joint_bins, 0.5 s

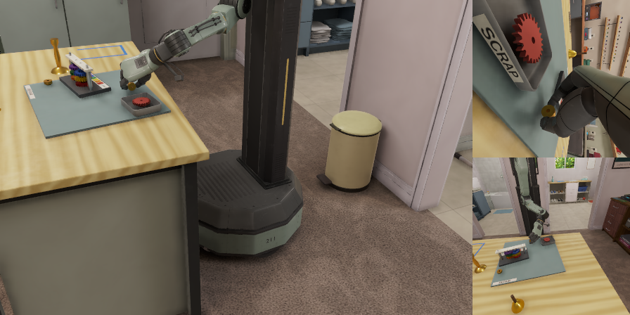R joints -29 -14 100 -55 -71 24, 446 -10 774, 3 -70 -71, 100 4 0, 12, tips 20 34 149, 20 77 150, 8 53 78, -13 50 70. Torso joints 705. Base. Camera 823 1520 1418, -40 -75 -52, -89 45 2

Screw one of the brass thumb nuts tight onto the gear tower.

175 123 166 208 151 89 0 128 128 128 128 128 128 128 128 127 128 129 127 128 128 128 128
